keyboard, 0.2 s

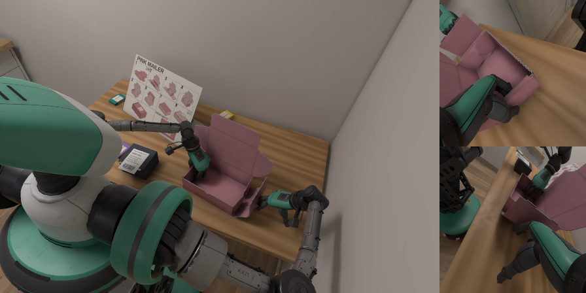R 251 881 460, 4 100 -4, -80 6 60, 96, tips 15 -12 123, 23 105 124, 6 105 125, -10 40 66, -21 39 59. L -50 916 663, -17 97 15, -73 -22 64, 5, tips 14 -33 124, 24 -54 124, 6 -52 123, -10 -43 56, -22 -42 51. Base. Camera 937, 5 74 67, 100 -6 0

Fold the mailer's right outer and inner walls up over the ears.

R> a6 f1 w8 i2 j3 x16 thumb 0 11 0 index 0 -10 1 middle 0 -10 0 L> x5
